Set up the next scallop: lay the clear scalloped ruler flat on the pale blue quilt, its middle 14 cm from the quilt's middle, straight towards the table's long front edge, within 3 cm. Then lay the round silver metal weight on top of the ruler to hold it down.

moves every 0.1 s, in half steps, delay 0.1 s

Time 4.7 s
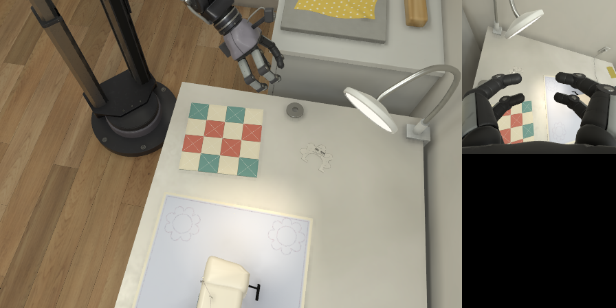C565 R527674378565561455474462411048t518468631i518532632m482532632r482468632e469637423

R556478514516520473500
R557476516516518473500
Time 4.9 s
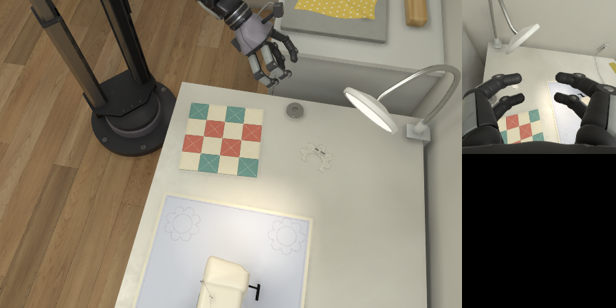C565 R531672379567558453466468412048t518468631i518532632m482532632r482468632e471637424

R557476516516516473500
R554476514516516473500
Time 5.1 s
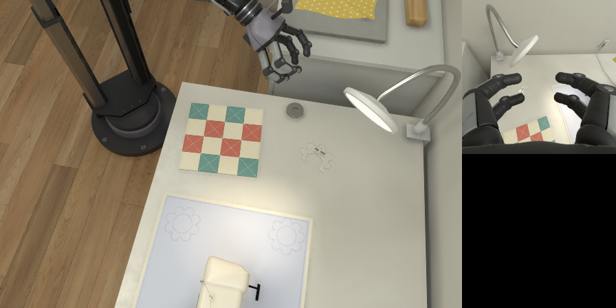C565 R538669381569553452457477413048t518468631i518532632m482532632r482468632e476637426

R546478511513514476500
R540482511510510481500
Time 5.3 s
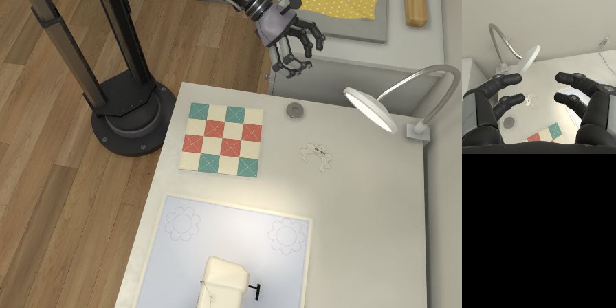C565 R545666382572548450448490415048t518468631i518532632m482532632r482468632e482637428

R529486509508508486500
R519490506507506489500
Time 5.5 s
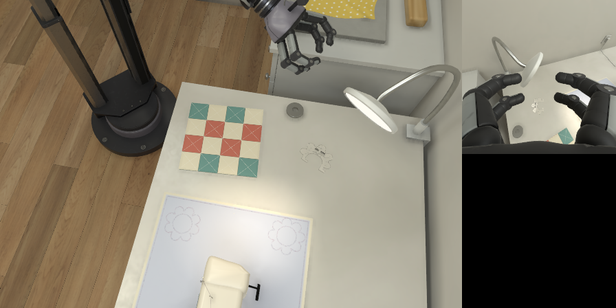C565 R549664383573545449445496417048t518468631i518532632m482532632r482468632e484637429

R510494503
hold
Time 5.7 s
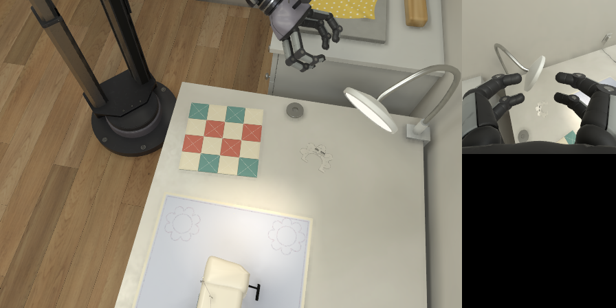C565 R551664384574544449443499418048t518468631i518532632m482532632r482468632e485637430

hold
hold
R500504500
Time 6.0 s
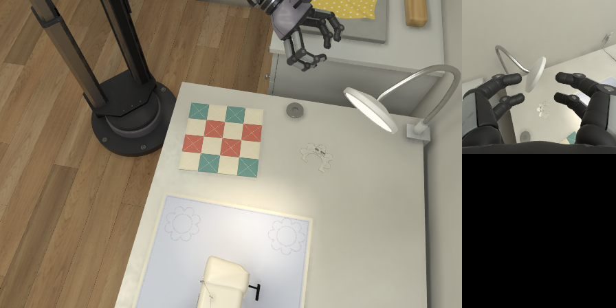C565 R551663384574544449443500418048t518468631i518532632m482532632r482468632e485637430

R500510500e499510498
R500518500e499518498
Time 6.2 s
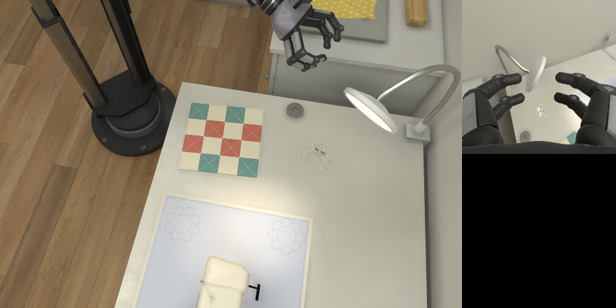C565 R551664384574544449443500418048t518468631i518532632m482532632r482468632e485637430

R500526500e499526498
R500532500e499534498
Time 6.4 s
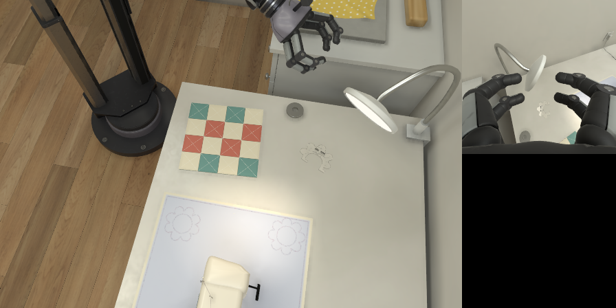C565 R551666384574544449443500418048t518468631i518532632m482532632r482468632e485639430

R500538500e499536498
R500544500e499540498
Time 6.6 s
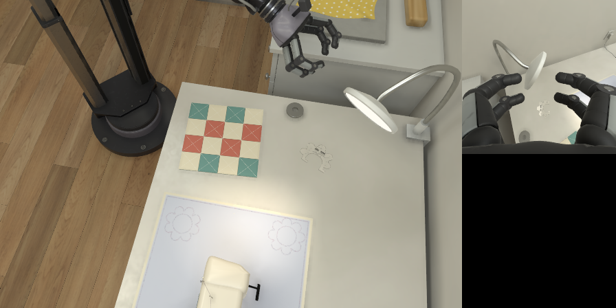C565 R551670384574544449443500418048t518468631i518532632m482532632r482468632e485642430

R500550500e501544497
R500558500e503544497
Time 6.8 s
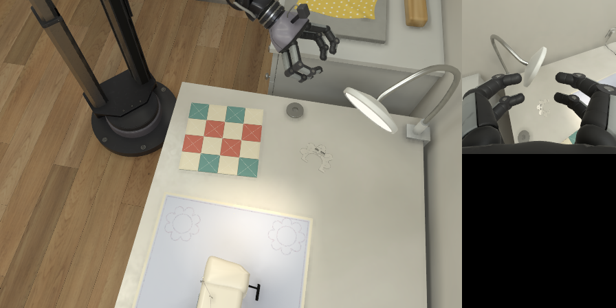C565 R551677384574544449443500418048t518468631i518532632m482532632r482468632e485649430

R500554500e503542497
R500550500e501544497
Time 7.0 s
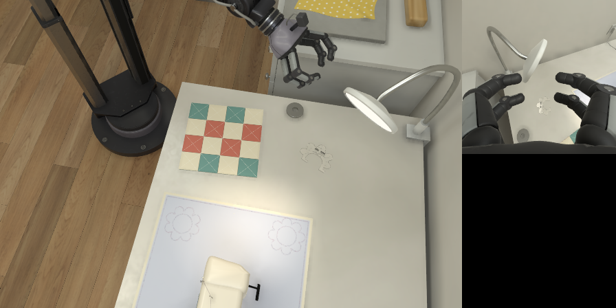C565 R551682384573546449443500418048t518468631i518532632m482532632r482468632e486654429

R500546500e500542500
R500548500e499542498
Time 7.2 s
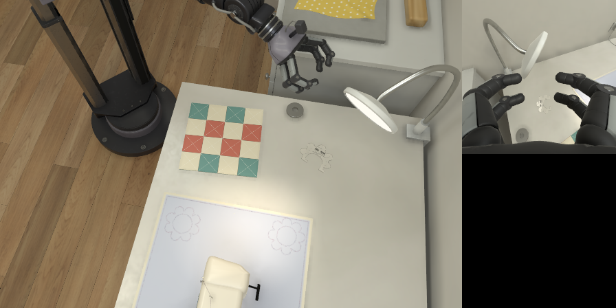C565 R551686384573545449443500418048t518468631i518532632m482532632r482468632e486657429

R500548500e499542498
R500548500e499542498
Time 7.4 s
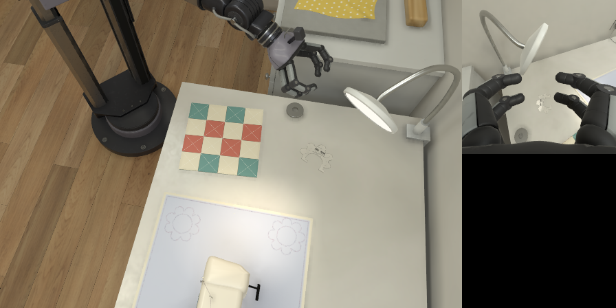C565 R551691384573545449443500418048t518468631i518532632m482532632r482468632e486662429

R500548500e499542498
R500550500e499544498
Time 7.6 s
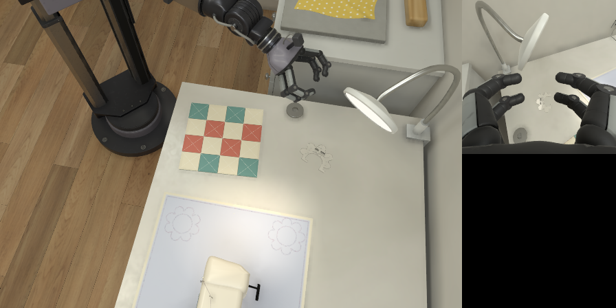C565 R551697384573545449443500418048t518468631i518532632m482532632r482468632e486669429

R500550500e499544498
R500550500e500542500
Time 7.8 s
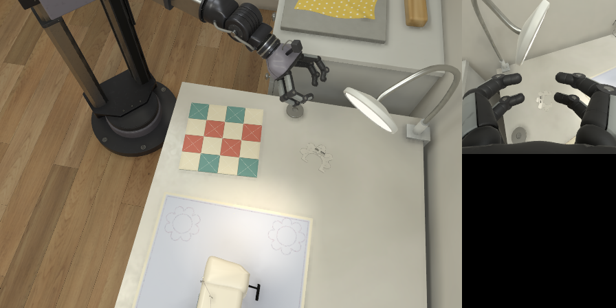C565 R551702384573545449443500418048t518468631i518532632m482532632r482468632e486674429

R500550500e500542500
R500550500e500544500
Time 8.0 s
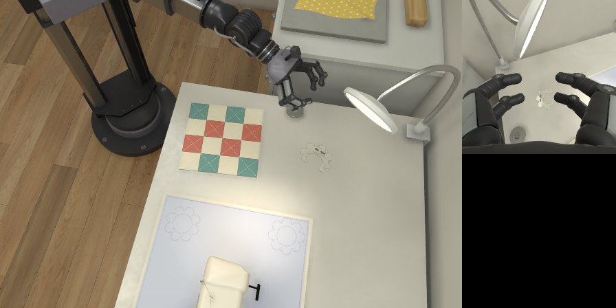C565 R551707384573546449443500418048t518468631i518532632m482532632r482468632e486679429

R500546500e500542500
R500546500e500542500
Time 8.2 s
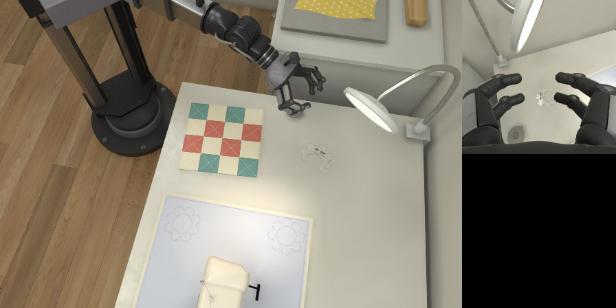C565 R551711384573545449443500418048t518468631i518532632m482532632r482468632e486682429

R500548500e499544498
R500548500e499544498
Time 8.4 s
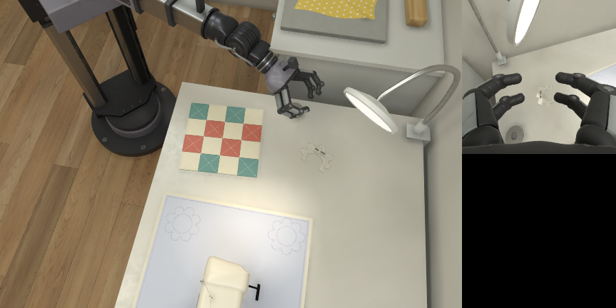C565 R551717384573545449443500418048t518468631i518532632m482532632r482468632e486689429

R500552500e501544497
R500550500e501544497
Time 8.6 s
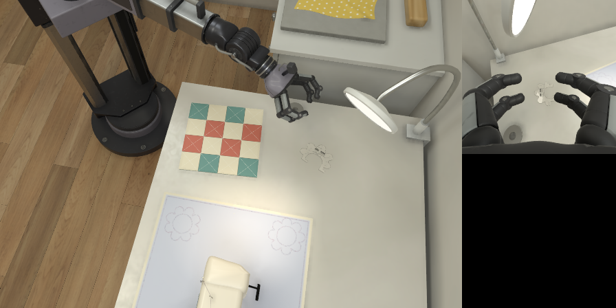C565 R551722384573545449443500418048t518468631i518532632m482532632r482468632e486694429

R500548500e500544500
R500548500e500542500
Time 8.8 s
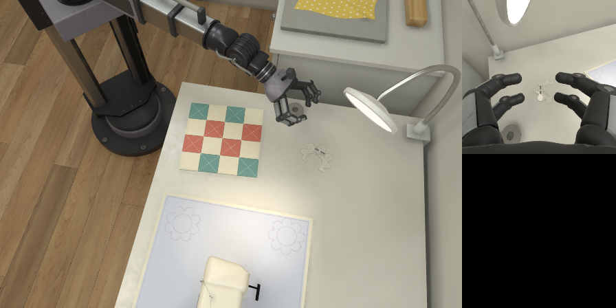C565 R551727384573545449443500418048t518468631i518532632m482532632r482468632e486699429

R500550500e500544500
R500550500e500544500
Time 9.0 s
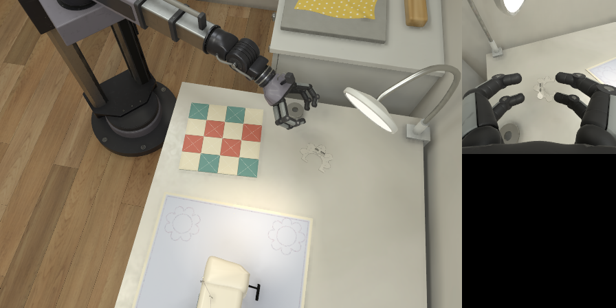C565 R551731384573545449443500418048t518468631i518532632m482532632r482468632e486702429

R500548500e500542500
R500548500e500542500
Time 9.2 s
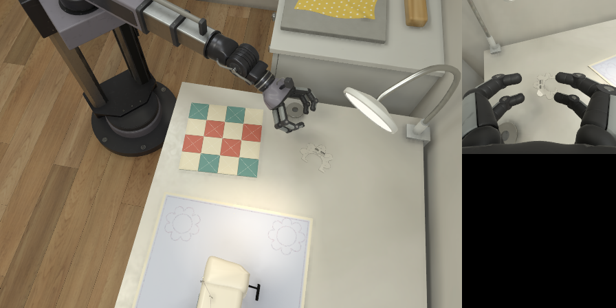C565 R551736384573545449443500418048t518468631i518532632m482532632r482468632e486707429

R500548500e500544500
R500548500e500542500
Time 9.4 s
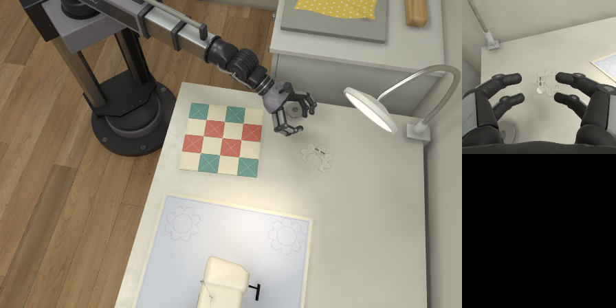C565 R551742384573545449443500418048t518468631i518532632m482532632r482468632e486714429

R500544500e500542500
R500540500e498544501
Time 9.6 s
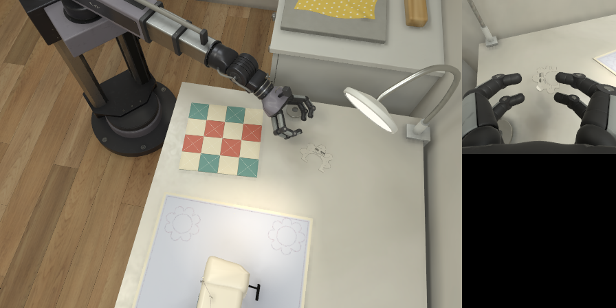C565 R551746384573545449443500418048t518468631i518532632m482532632r482468632e486717429

R500532500e498538501
R500522500e498524501
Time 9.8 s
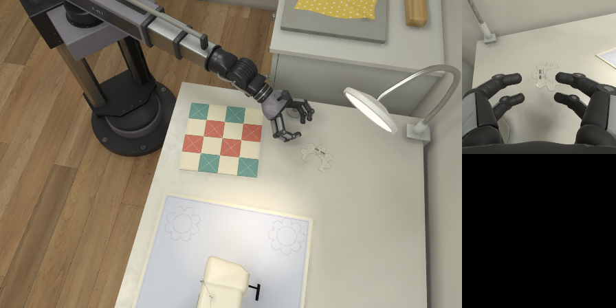C565 R551751384574544449443500418048t518468631i518532632m482532632r482468632e485724430

R500512500e500514500
R500506500e500506500
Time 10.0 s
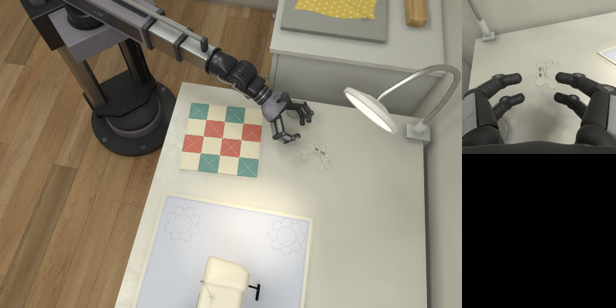C565 R551752384574544449443500418048t518468631i518532632m482532632r482468632e485725430

hold
hold
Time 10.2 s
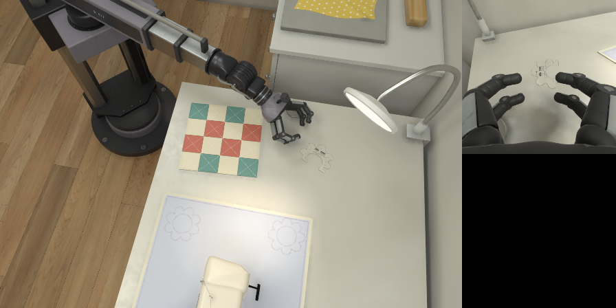C565 R551752384574544449443500418048t518468631i518532632m482532632r482468632e485725430

R512500491
R525500482
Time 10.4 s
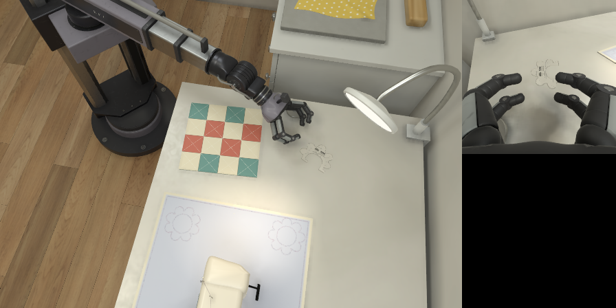C565 R552752383574544449443500418048t518468631i518532632m482532632r482468632e486725429

R537502474
R543502472500502500500
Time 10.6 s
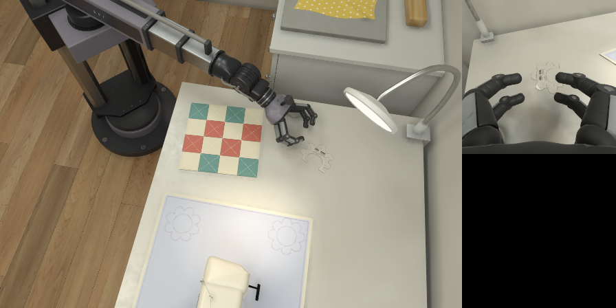C565 R555752381574544449443500418048t518468631i518532632m482532632r482468632e488725428

R541504472
R536504476501502502500
